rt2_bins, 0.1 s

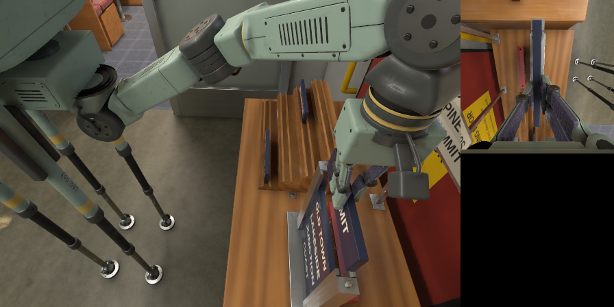R 750 -273 330, 0 0 -100, -100 3 0, 11. Base. Camera 607 -476 652, -8 64 -77, 100 7 -4

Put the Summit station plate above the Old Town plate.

0 128 128 123 128 128 128 255 128 128 128
